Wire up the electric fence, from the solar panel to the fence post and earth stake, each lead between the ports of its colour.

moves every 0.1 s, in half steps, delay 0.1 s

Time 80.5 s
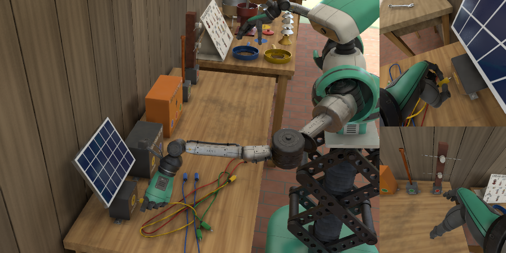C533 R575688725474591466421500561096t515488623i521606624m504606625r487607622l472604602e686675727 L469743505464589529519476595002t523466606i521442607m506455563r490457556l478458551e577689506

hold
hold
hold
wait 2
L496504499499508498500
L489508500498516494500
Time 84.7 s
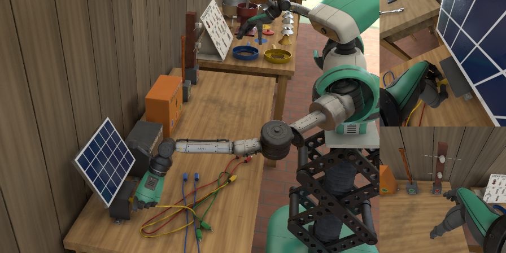C533 R575688725474591466421500561096t515488623i521606624m504606625r487607622l472604602e686675727 L463743506472591532528476593001t517465606i519442608m506455563r490457556l478458551e569688516

Lt502482489i504519488
Lt500493497i501507497
L499502498t499500500i500500501
Lt499501500i500499500
Lt500502499i500498499
Lt500502499i500498499
Lt499505499i499494499m500500502r500501501l500501501
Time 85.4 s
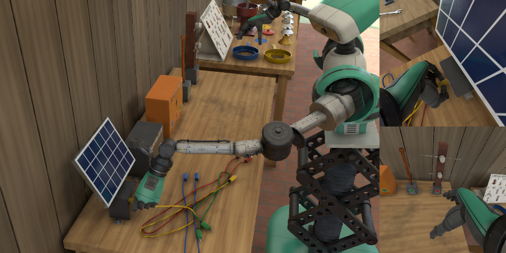C533 R575688725474591466421500561096t515488623i521606624m504606625r487607622l472604602e686675727 L463743506472591532530476592004t518467606i518440608m506455563r490457556l478458551e570688515

Lt499509501i499492500m500501506r501503503l500500503
Lt498509501m500502507r500502506l500501503
Lt500504501m500501507r500501504l501502506
L502496499t500499500m500500505r500500503
L512486493m500499504r500500502l500500503e515490476
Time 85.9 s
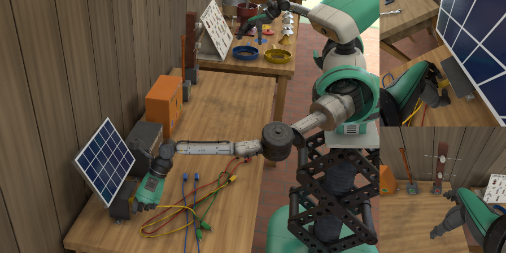C533 R575688725474591466421500561096t515488623i521606624m504606625r487607622l472604602e686675727 L463744505473591532530476592017t517477607i517432608m506457570r490460561l478460555e570689515

L527476486t500498500r500500502l500500502
L538466482r500500502
L540464481r500500502
L534466483r500500502l501500501
L527474486r500500502
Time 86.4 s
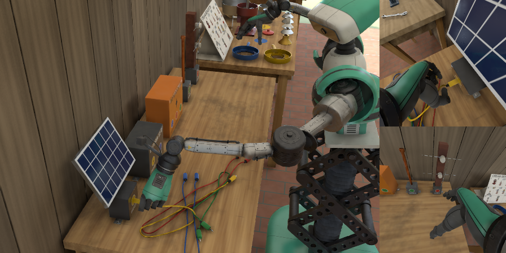C533 R575688725474591466421500561096t515488623i521606624m504606625r487607622l472604602e686675727 L470737502472591532530477592015t517474607i517432608m506456574r490460564l478461559e577686505

L514486493
hold
hold
L514494510500516500500
L533488520499532503500
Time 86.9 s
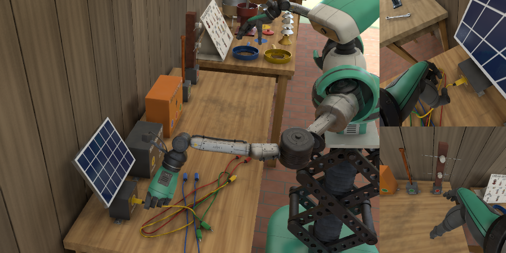C533 R575688725474591466421500561096t515488623i521606624m504606625r487607622l472604602e686675727 L474734500472591532530476592015t517474607i517432608m506456574r490460566l479461560e580684501

L551484530495546504500
L563482539495558504500
L569482543496568506500
L570484547498572505500
L573490548498572507500
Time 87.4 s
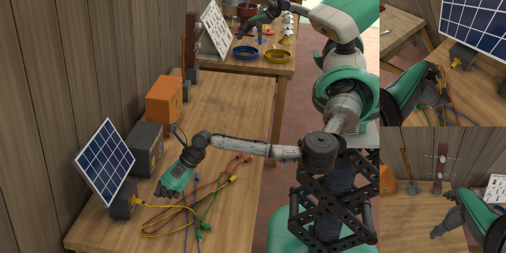C533 R575688725474591466421500561096t515488623i521606624m504606625r487607622l472604602e686675727 L488729509485591538568482571015t517474607i517432608m506456574r490460566l479461560e596679489

L573494550498572507500
L573500550501572508500
L573506550503572508500
L573512548503572508500
L573518548503572508500
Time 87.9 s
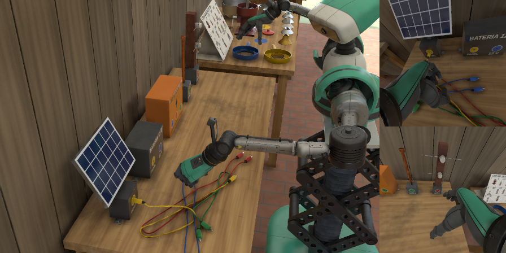C533 R575688725474591466421500561096t515488623i521606624m504606625r487607622l472604602e686675727 L508729522505592539598489514015t517474607i517432608m506456574r490460566l479461560e610670482

L571524549505572509500
L571530551507572508500
L568530546506566506500
L559528540506560504500
L546524532506548504500
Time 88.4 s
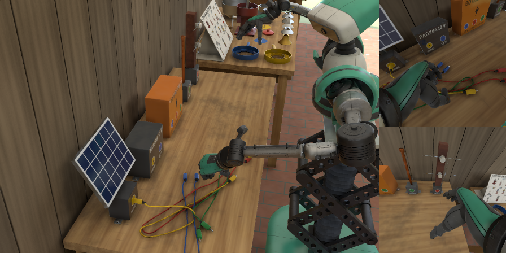C533 R575688725474591466421500561096t515488623i521606624m504606625r487607622l472604602e686675727 L528735535521592533587497452015t517474607i517432608m506456574r490460566l479461560e614668481

L532518523505532502500
L517508511503516501500
L506502504
hold
hold
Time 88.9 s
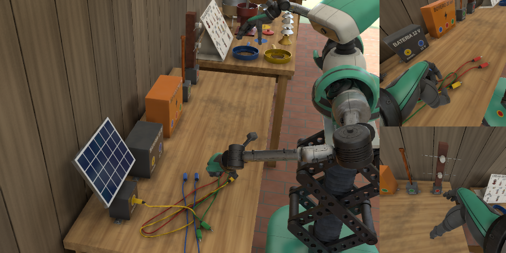C533 R575688725474591466421500561096t515488623i521606624m504606625r487607622l472604602e686675727 L536739540527592529572500431015t517474607i517432608m506456574r490460566l479461560e613669481

hold
L507512508503498503500
L516524515509494507500
L523534523513492512500
L524538525514492514500
L521538522510492511500
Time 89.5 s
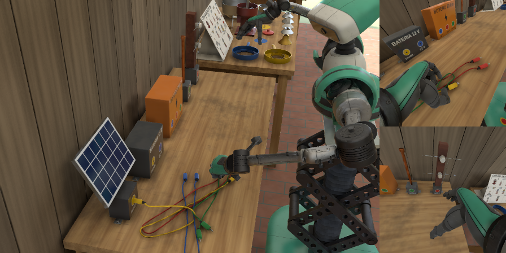C533 R575688725474591466421500561096t515488623i521606624m504606625r487607622l472604602e686675727 L538744543521591535574508434015t517474607i517432608m506456574r490460566l479461560e615668481

L514536514505494507500
L507532508501498504500
L505526507
L503516503
hold
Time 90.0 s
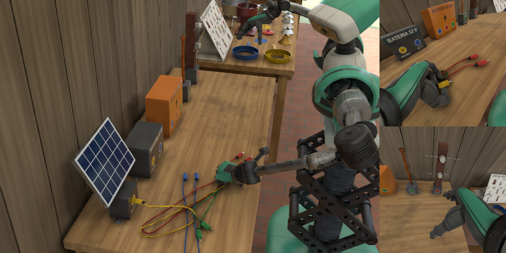C533 R575688725474591466421500561096t515488623i521606624m504606625r487607622l472604602e686675727 L541753547515591539576515437015t517474607i517432608m506456574r490460566l479461560e614669481

hold
Lt500498500i500503500
Lt500496500i500505500
hold
Lt500497500i501505500
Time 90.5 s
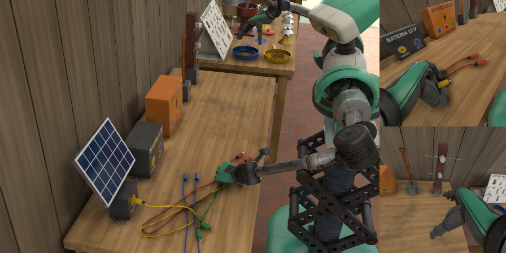C533 R575688725474591466421500561096t515488623i521606624m504606625r487607622l472604602e686675727 L541753547514591539576515437012t518473606i517434607m506456574r490460566l479461560e614670481

Li501505500
Lt500498500i501505500
Lt499497500i500505500
Lt499497501i500505500
Lt499501501i500505500
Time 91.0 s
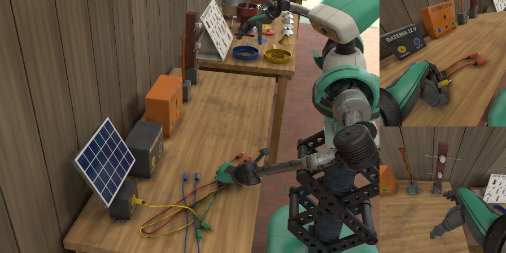C533 R575688725474591466421500561096t515488623i521606624m504606625r487607622l472604602e686675727 L541753547514591539576515437005t518469606i518441608m506456574r490460566l479461560e614670481

Lt500499500i501503499
Lt500493497i501507496m500500498r500499498l500500498
Lt501487495i502511493m500500497r500500497
L500500500t501487494i503512493m500500497l501500497
Li503512493m500500497r500500497
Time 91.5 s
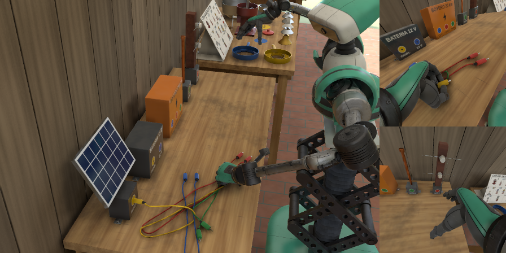C533 R575688725474591466421500561096t515488623i521606624m504606625r487607622l472604602e686675727 L541753547514591539576515437002t518467606i518443608m506456572r490459564l479461558e614670481

Lt500489495i501511494m500500497r500500497l501499498
Lt501490495i495509494m500500497l500500498
Lt502489494i495510494m500500497r500500497l500500498
Lt502488494i501513493m500500497l500500498
L500496500t502489495i502512494m500500497r500499497l500499498
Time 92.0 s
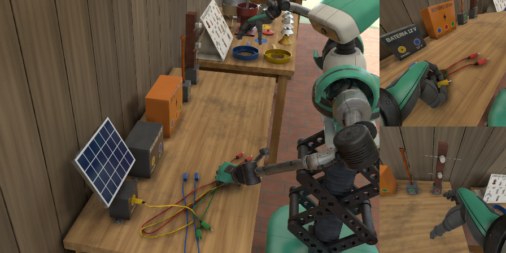C533 R575688725474591466421500561096t515488623i521606624m504606625r487607622l472604602e686675727 L541753547514591539576515437002t517466606i519443608m506456568r490460560l479460555e614670481

L500482500t501491496i502511495m500500497l500499498
L500466500499500496500i499510495m500500497r500499498l500499498
L501460502492500490500t502494497i496506497m500499498l500499498
L500464500488500485500i500507496m500499498r499499499
L500474500488500485500
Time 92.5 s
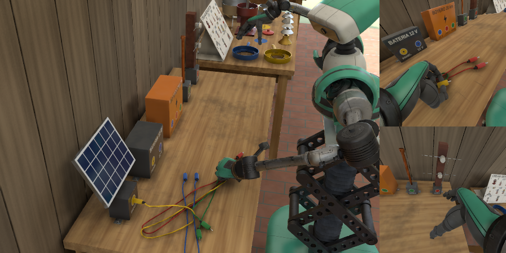C533 R575688725474591466421500561096t515488623i521606624m504606625r487607622l472604602e686675727 L541748547516591538576513437002t516467607i518443609m507456564r490459557l479459552e616667481

L497482499490500489500r500499499
L497490499494500494500
L500496500
hold
hold
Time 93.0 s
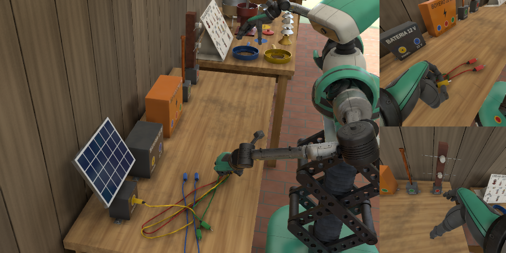C533 R575688725474591466421500561096t515488623i521606624m504606625r487607622l472604602e686675727 L542743547525592531577500436003t517467607i519443609m507455562r490458556l478458551e615667481

L490494502499486498500
L477486502497472497500e508502497
L465480504494458496500e508500497
L458476507494448496500e500496500
L455478505494442494500t501493496r499499500e491496503
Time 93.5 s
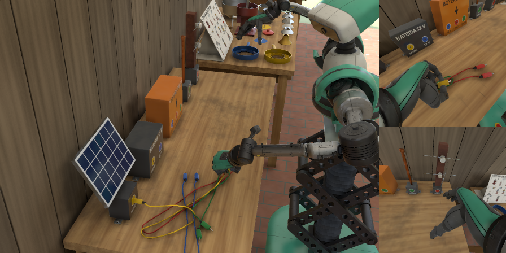C533 R575688725474591466421500561096t515488623i521606624m504606625r487607622l472604602e686675727 L537740547521592533588497452003t517467607i519443609m507455562r490458556l478458551e616667481

L451478507495438493500t501491495i502509495
L448480508496434495500t501490495i502511494
L447480506496432495500t502488494i502512493
L447486506498432494500t502487493i502513492
L447492506500432494500
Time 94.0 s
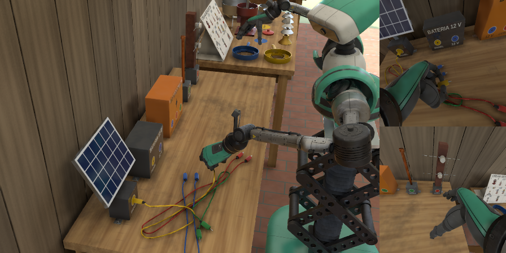C533 R575688725474591467421500561096t515488623i521606624m504606625r487607622l472604602e686675727 L524735550506592538599491506002t517467607i519443609m507455562r490457556l478458551e611670482

L445498507499432492500
L446502509499434492500e430554536
L448508510501434491500
L448512510502434493500
L450520509502434493500
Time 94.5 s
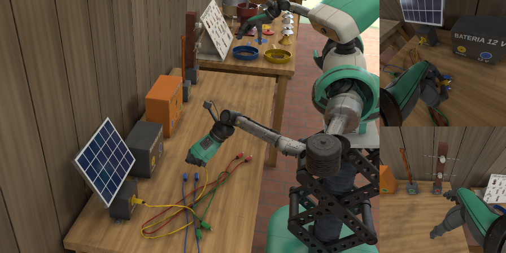C533 R575688725474591467421500561096t515488623i521606624m504606625r487607622l472604602e686675727 L509734552489592537577484562002t517466607i518443609m507455562r490457556l478458551e595683490

L450522509504434492500
L453522511504438494500
L455522512503444497500
L457518511503458497500
L459514510502474499500t501488494i502512493e466506546
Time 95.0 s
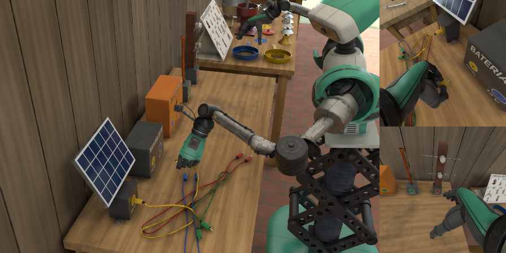C533 R575688725474591467421500561096t515488623i521606624m504606625r487607622l472604602e686675727 L495740554475592531529477593002t517466607i518443609m507455562r490457556l478458551e578695507

L462512507500488500500t501492496i502509495r500499499
L467508508500496500500t501493497i501508496
L479504506t502494497i497507497
Li499507496
hold
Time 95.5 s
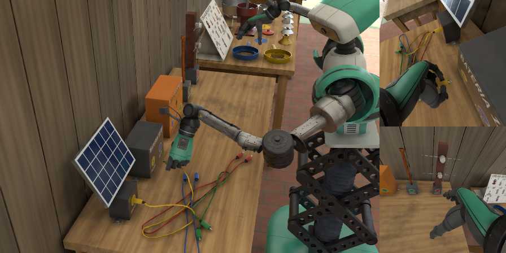C533 R575688725474591467421500561096t515488623i521606624m504606625r487607622l472604602e686675727 L486743556472592528517476596002t517467607i520443609m507455562r490457556l478458551e572696516

hold
hold
hold
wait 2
L485500501
L470500505
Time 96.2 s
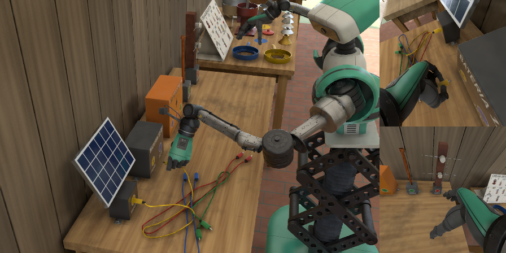C533 R575688725474591466421500561096t515488623i521606624m504606625r487607622l472604602e686675727 L486743556472592528517476596003t517467607i518443609m507455562r490456556l478458551e572696516

L464498507501502502500
L469498507
L474498505
L481498505
L487498505500498500500
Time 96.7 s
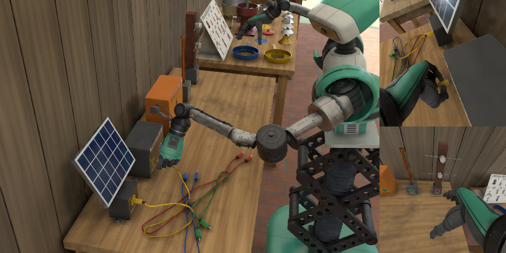C533 R575688725474591466421500561096t515488623i521606624m504606625r487607622l472604602e686675727 L477743558472591529518476595003t517467607i518443609m507455562r490456556l478458551e568696523

L489498506500496500500
Lt502492496i502508495
L495500504t502491496i502510495
Lt502490495i502511494
Lt502489494i502512493
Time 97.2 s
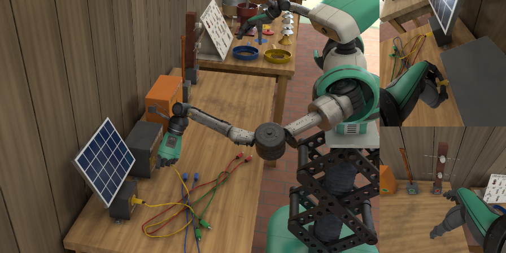C533 R575688724474591466421500561096t515488623i521606624m504606625r487607622l472604602e686675727 L476742558471592528516476596002t516466606i519443609m507455562r490456556l478458551e567695525

Lt503488494i503513493
Lt503487494i503514492
hold
hold
Lt503481489i504519487m500500501r500501501
L494500502t505476484i506524482
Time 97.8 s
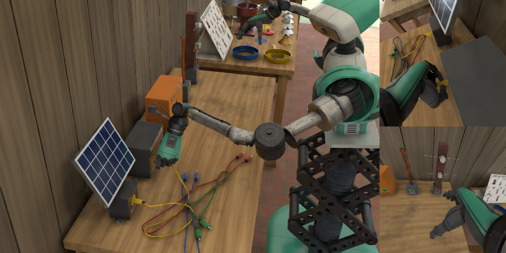C533 R575688725474591466421500561096t515488623i521606624m504606625r487607622l472604602e686675727 L476743558471592528516476596002t516466606i518443608m507455562r490457556l478458551e567695525

Lt505475484
Li506525481r500499499
hold
hold
L489498506500496500500
L483498511500492500500
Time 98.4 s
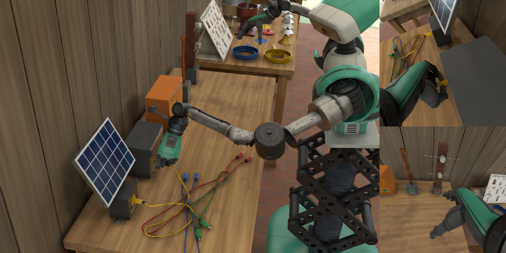C533 R575688725474591466421500561096t515488623i521606624m504606625r487607622l472604602e686675727 L476743558471592528516476596002t516466606i518443609m506455563r490457556l478458551e567695526

L478496514501490502500
L476496515501492502500
L479496514
hold
L483496512501500502500
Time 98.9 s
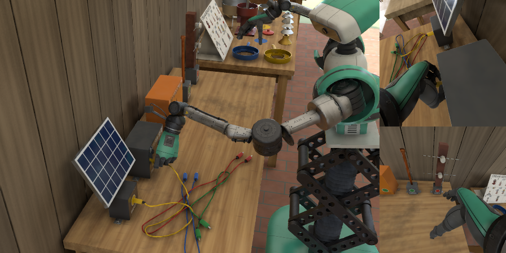C533 R575688724474591467421500561096t515488623i521606624m504606625r487607622l472604602e686675727 L474743559469592526509476597001t513465606i518442609m506455563r490457556l478458551e565695531

hold
hold
L488496509500506506500
L492498503502510512500
L497498499503510514500
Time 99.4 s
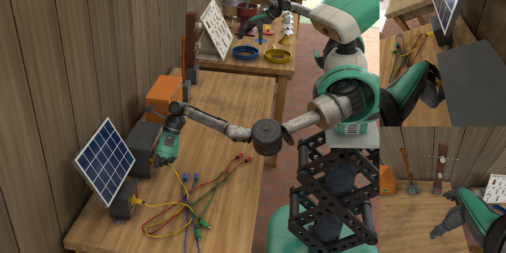C533 R575688724474591467421500561096t515488623i521606624m504606625r487607622l472604602e686675727 L474743559469592525509476597001t513464606i518442609m506455563r490457556l478458551e565695530

L499500496503508514500
hold
hold
L496498499500502500500
hold
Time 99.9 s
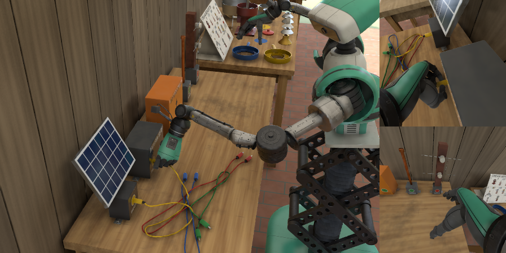C533 R575688725474591466421500561096t515488623i521606624m504606625r487607622l472604602e686675727 L474743559462588529517476596001t514465606i518442609m506455563r490457556l478458551e568697524

hold
hold
L499498498
L501498497t506476483
hold
Lt504481488i505520487
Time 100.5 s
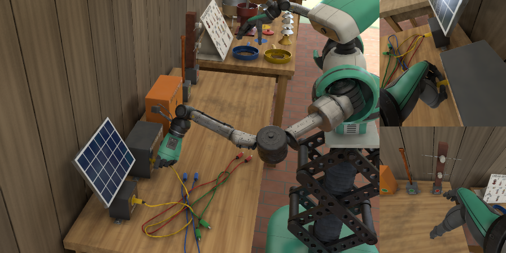C533 R575688725474591466421500561096t515488623i521606624m504606625r487607622l472604602e686675727 L474743559462588529518476595001t515465606i518443609m506455563r490457556l478458551e568697523

Lt501493496i501508496
Lt500501500i500499500
Lt500501500
Lt500502500i500498500
Lt500502500i500498500
Lt500506499i499493499m500500502r500501501l500501501
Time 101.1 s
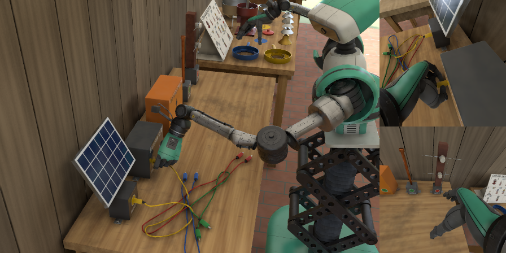C533 R575688725474591466421500561096t515488623i521606624m504606625r487607622l472604602e686675727 L474742558462588529518476595005t515468607i518440610m506455563r490457556l478458551e569697523

Lt501510500i499491499m500501505r500501502
Li499493499m500500506r500502506l501502505
Lt502502500i500497499m500500506r500501504l501501504
L502498499m500500506r500502507
L512488493m500501505r500501505l500500502
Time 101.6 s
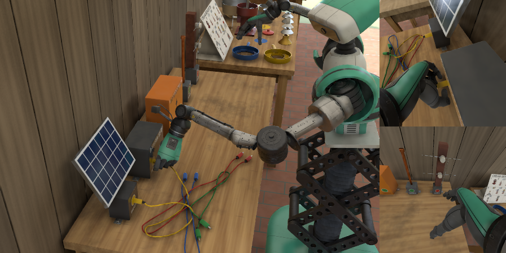C533 R575688725474591466421500561096t515488623i521606624m504606625r487607622l472604602e686675727 L474743558462588529518476595018t516477607i517432608m506455569r490459560l479460555e569697523

L526476489e512488468
L535466485t500499500r500500502l500500502
L538464482
L534468483l500500502
L526476489
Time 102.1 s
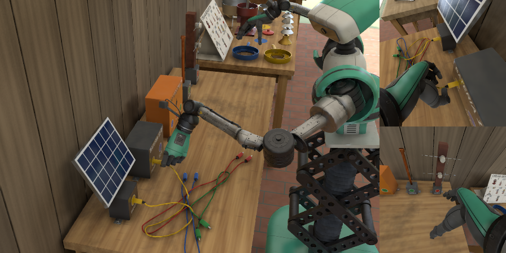C533 R575688725474591466421500561096t515488623i521606624m504606625r487607622l472604602e686675727 L482735555462588529518476595015t517474606i517432608m506456574r490460566l478460558e572695515

L513486495
Ll501500501
hold
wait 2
L509494495498514501500
L517490489496532501500
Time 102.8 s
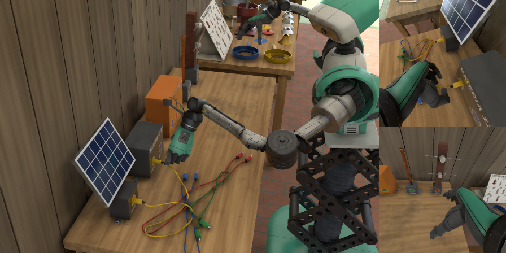C533 R575688725474591466421500561096t515488623i521606624m504606625r487607622l472604602e686675727 L484733554462588529518476595015t517474606i517432608m506456574r490460566l479461559e574694512

L527488482492548501500
L534488477490558502500
L536488476491564503500
L539494478491568505500t500503500i500497500
L539502478492570507500t499508501i499492500
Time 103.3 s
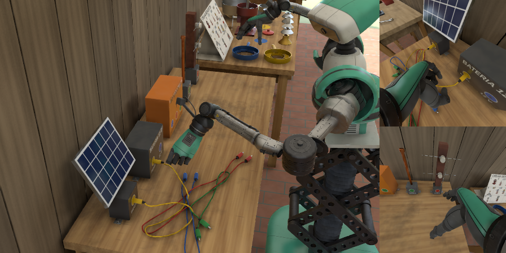C533 R575688725474591466421500561096t515488623i521606624m504606625r487607622l472604602e686675727 L492730549475590537558483580015t517474606i517432608m506456574r490460566l479461559e585689498

L541510477494570506500t498514505i498487505
L541520477495570508500t498516512i498484513
L539526478495570510500t499511511
L536530481497564510500t499505507
L532530482499558509500
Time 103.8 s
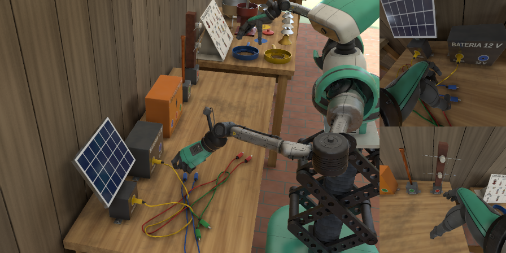C533 R575688725474591466421500561096t515488623i521606624m504606625r487607622l472604602e686675727 L503733544494591540596494528041t515491617i515414619m506456574r490460566l479461559e602678485

L526526484500546506500t499501501
L517518488499532504500t501502501
L509510495501516502500t501502501
L504504499501506502500
hold
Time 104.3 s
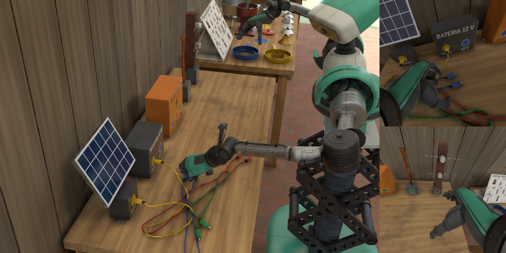C533 R575688725474591466421500561096t515488623i521606624m504606625r487607622l472604602e686675727 L509739540503592540600500493044t515494620i515413621m506456574r490460566l479461559e606675483

hold
hold
L507506512498502490500
L514514527498504482500
L517520534497504480500
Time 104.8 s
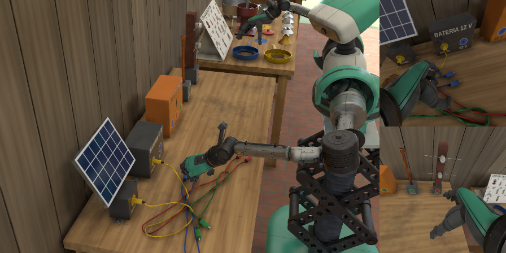C533 R575688725474591466421500561096t515488623i521606624m504606625r487607622l472604602e686675727 L511740542508592539599496491044t515494620i515413621m506456574r490460566l479461559e606675484

L515524531498504482500
L512528521500502487500
L504530511
L494524506
L483516506e481512511
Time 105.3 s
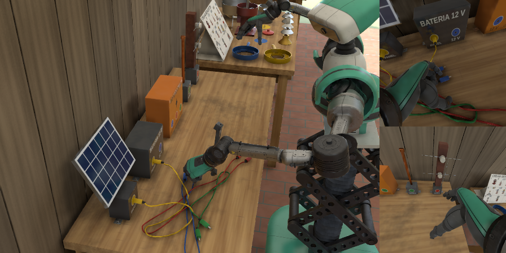C533 R575688725474591466421500561096t515488623i521606624m504606625r487607622l472604602e686675727 L514747548519590538598484489044t515494620i515413621m506456574r490460566l479461559e601681486

L476508504e479510512
L475502502t500498498i500502496
L486504503499500503500t500493490i500508488
L494506502500500506500t501488487i501510488
L501506502501500508500t501489489i501510492
